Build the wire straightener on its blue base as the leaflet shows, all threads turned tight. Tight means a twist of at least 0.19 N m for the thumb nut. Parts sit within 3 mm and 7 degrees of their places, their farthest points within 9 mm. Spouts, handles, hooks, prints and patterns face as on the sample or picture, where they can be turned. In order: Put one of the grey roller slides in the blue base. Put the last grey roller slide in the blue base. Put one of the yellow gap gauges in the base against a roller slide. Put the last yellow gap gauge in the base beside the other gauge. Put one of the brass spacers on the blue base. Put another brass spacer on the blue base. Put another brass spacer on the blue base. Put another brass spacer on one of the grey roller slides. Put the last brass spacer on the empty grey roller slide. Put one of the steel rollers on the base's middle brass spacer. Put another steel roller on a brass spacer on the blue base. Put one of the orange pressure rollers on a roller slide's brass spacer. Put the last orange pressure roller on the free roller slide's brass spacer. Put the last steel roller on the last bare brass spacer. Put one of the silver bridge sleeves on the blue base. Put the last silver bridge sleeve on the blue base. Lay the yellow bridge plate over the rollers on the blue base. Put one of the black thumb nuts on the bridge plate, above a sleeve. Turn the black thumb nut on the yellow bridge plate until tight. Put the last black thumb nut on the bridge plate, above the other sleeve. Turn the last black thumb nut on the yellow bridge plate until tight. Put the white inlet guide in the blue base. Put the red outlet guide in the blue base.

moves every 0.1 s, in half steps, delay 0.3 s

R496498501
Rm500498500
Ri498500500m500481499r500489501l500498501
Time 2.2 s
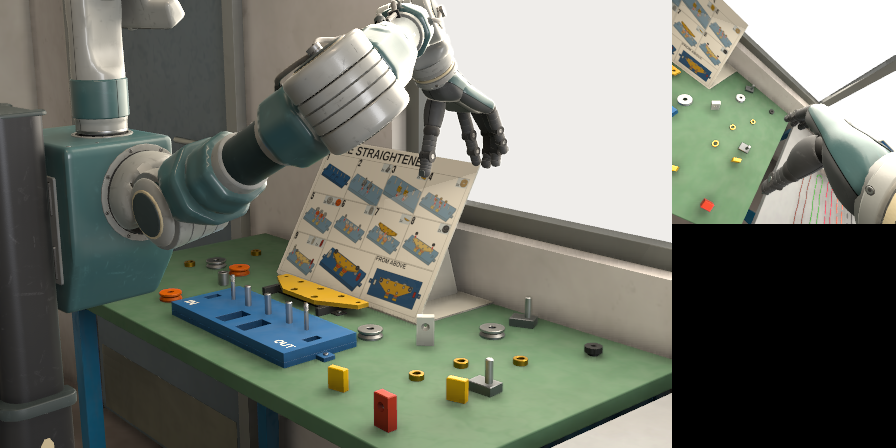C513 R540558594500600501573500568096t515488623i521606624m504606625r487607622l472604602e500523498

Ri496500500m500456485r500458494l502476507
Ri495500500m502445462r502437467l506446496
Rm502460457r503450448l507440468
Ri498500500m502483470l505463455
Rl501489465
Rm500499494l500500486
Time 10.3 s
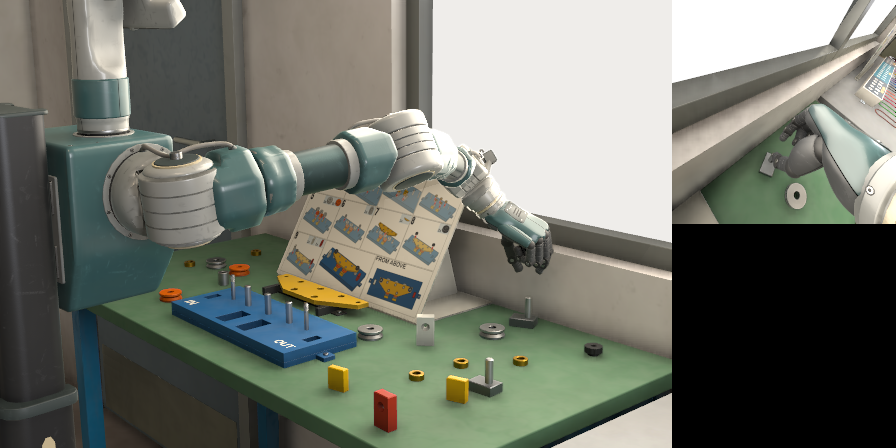C513 R585619678514594530590500457011t516528624i516565625m506544574r490541566l479539560e521556600

hold
hold
hold
hold
R495508495
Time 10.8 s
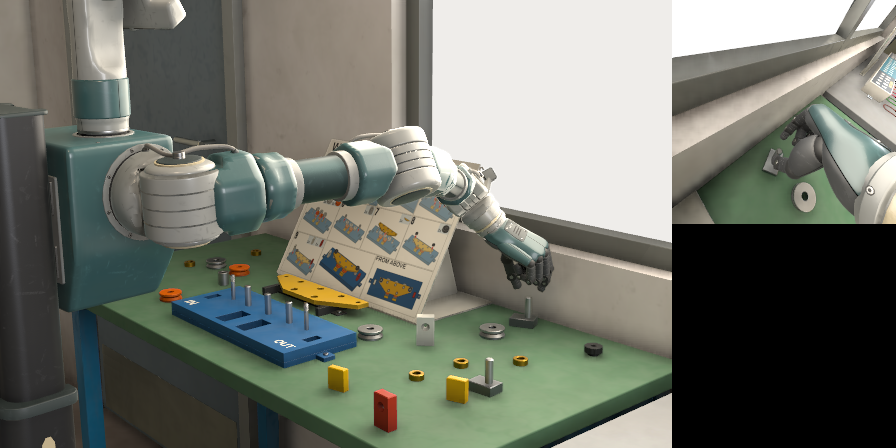C513 R585628678515594531590500457016t515525624i515568625m506544575r490540566l479539560e521560601

R493520492
R493532492
R497536497t500503500i500497500e496538507
R496532499t500505500i500495500e495536505
R496522499t500505500i500495500e496528509
Rt500505500i500494500
R496502499t500504500i500494500
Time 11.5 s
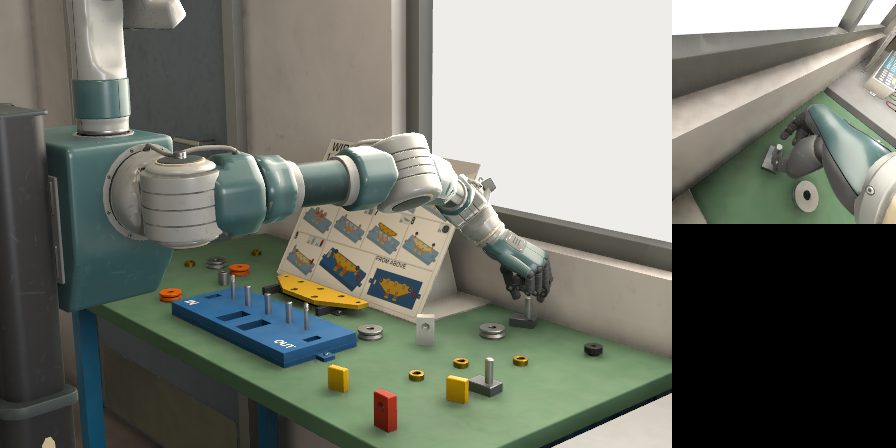C513 R585632677515594531590500457016t515525624i515568626m506544575r490540566l479539560e521563600

Rt500504500i500494500
Rt500504500i501494500
Rt500504500i500498500
Rt501504499i501495498m500500499l500500499
Rt501510497i502489496m500500497r500501498l500500498
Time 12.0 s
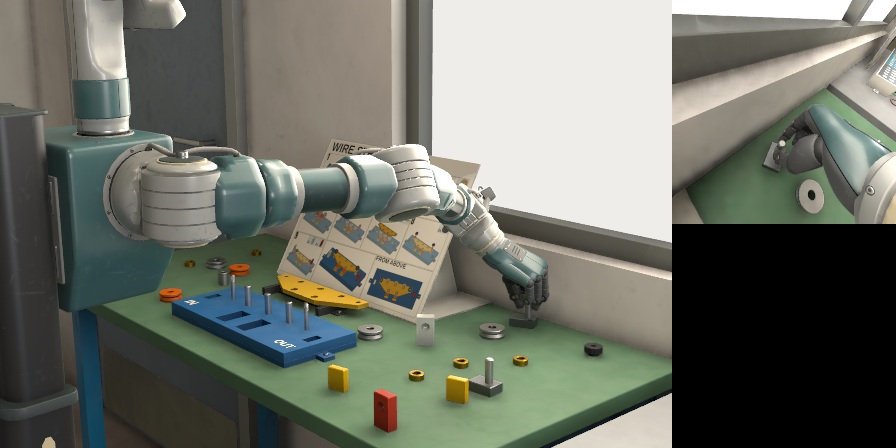C513 R585636677515594531590500457003t515533624i516559626m506544575r490540566l479539560e521566601

Rt502516494i503483493r500500497l501500497
Rt502517494i503483493m500500497r500500497
Rt502517494i503482493m500500497r500500497l501500497
Rm500500497r500500497
Rm500500497r500500497l500500498
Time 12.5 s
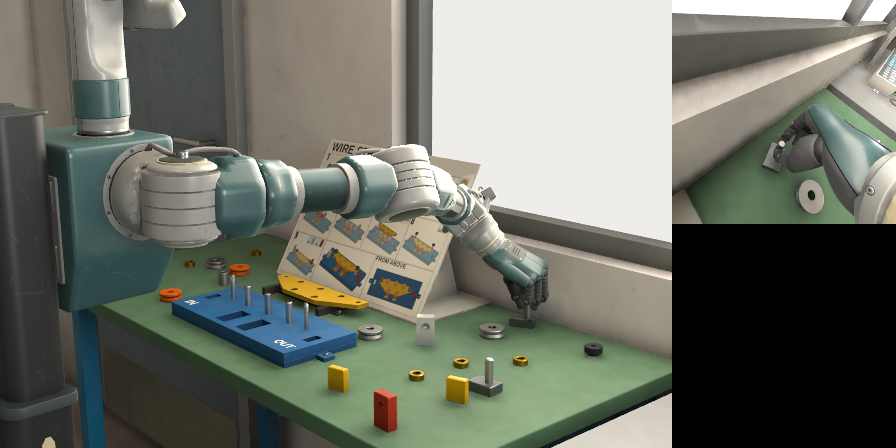C513 R585636677515594531590500457001t515535624i516557625m506544572r490540564l479539558e521566601

Rm500500497r500500497l500500498
R496488499
R496472499m500500497r499501497l500501498
R488444499500498500500
R472418498500494500500m500500497l500501498
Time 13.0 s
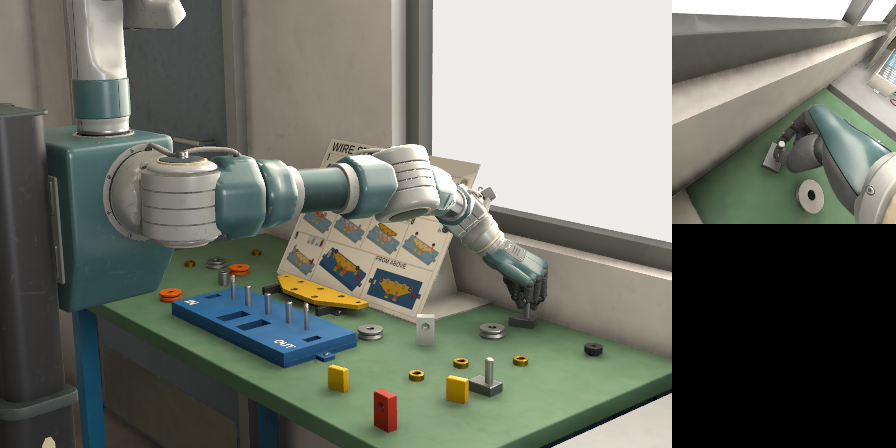C513 R585636677515594531590500457001t515535624i516556625m506544568r491540560l479539555e521566601

R446406492500486502500
R420420490500478502500m500501498r500501499l500501499e524432448
R400444490500472502500e520442449
R388470489501470504500e515454450
R381486490501468504500r500502499
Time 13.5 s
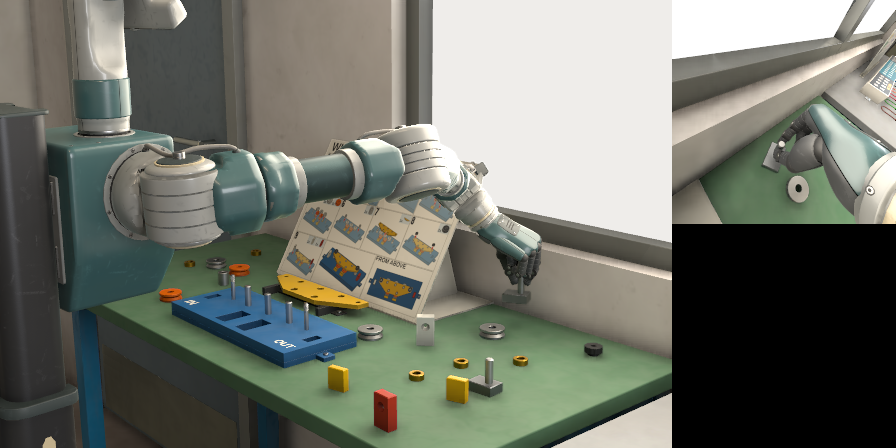C513 R580622677513594531592500461001t515535624i516556625m506545564r490541557l479541552e524556594

R380494488502466502500
R379498490502466502500
R379498490503468503500e505488477
R379500490503468503500e504490480
R380500488505468503500e503492484
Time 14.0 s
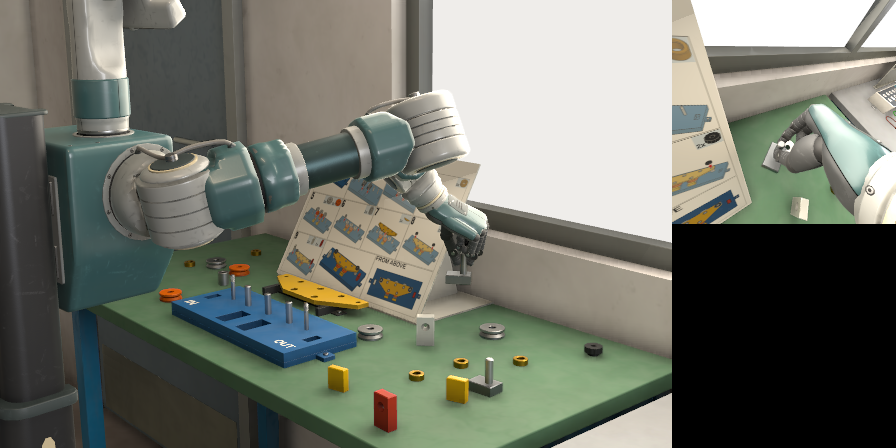C513 R556615675504594534599502483001t515535624i516556625m506546563r490543556l478541551e528545582

R381498490505466503500e502494490
R381498490506466501500e501498496
R381498490508468502500e500502502
R382500488508468502500e499502506
R381498490508468502500e497502514
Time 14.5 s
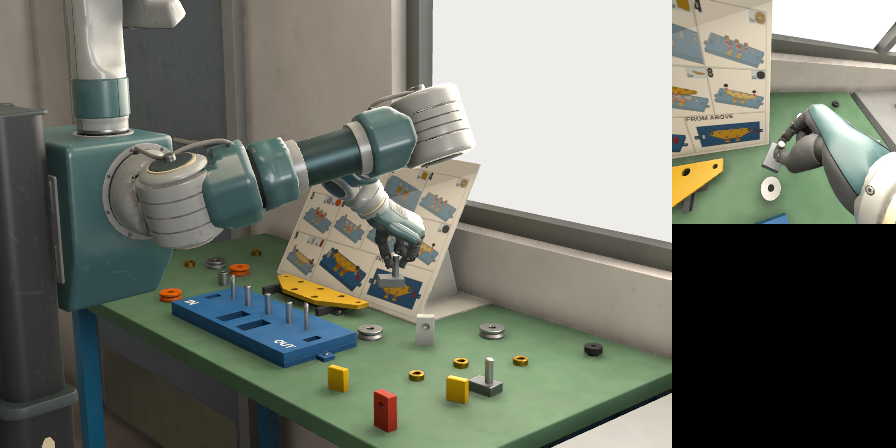C513 R523615672492593537599503514001t515535624i516556625m506546563r490543556l478541551e529542578

R379500490510468502500e496506520
R379500490510468502500e494512525
R382504488510470500500e493516533
R388514489512470501500e487524542
R393528491512472501500
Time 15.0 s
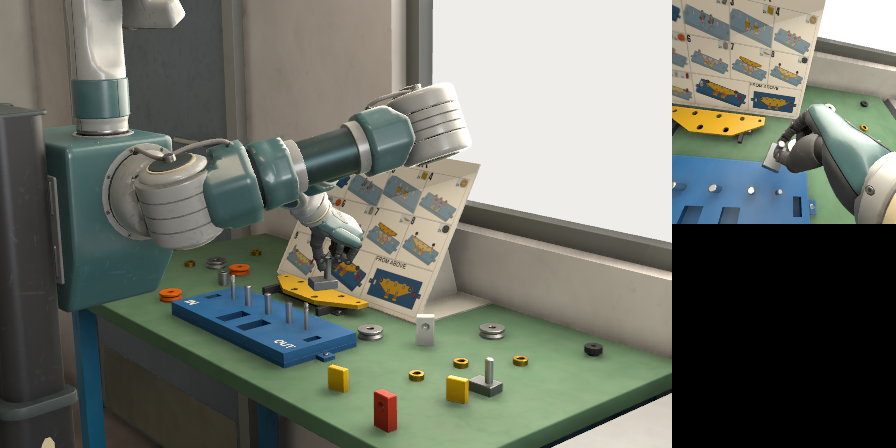C513 R493615670480590539591502541001t515535624i516556625m506546563r490543556l478541551e528543581

R418542492508480502500
R456552496504490501500
R488548499e497536514
R500528500e499518504
R498510500
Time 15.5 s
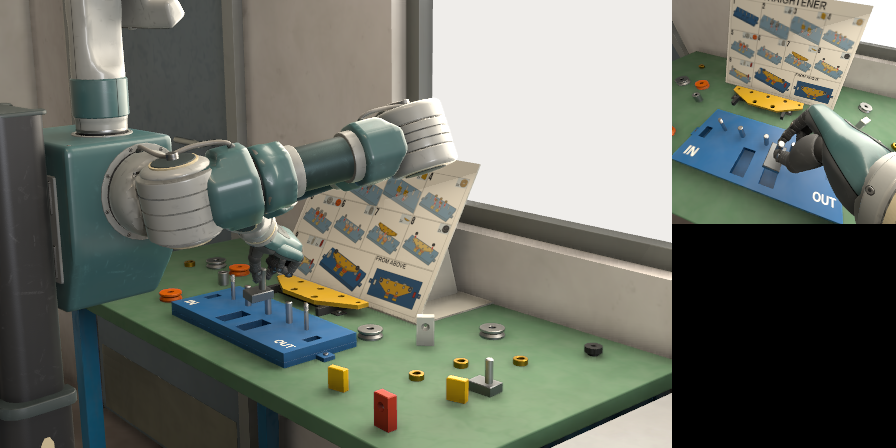C513 R467619668471586541579498561001t515535624i516556625m506546563r490543556l478541551e525550592

hold
Rt503518494i503484494
hold
hold
hold
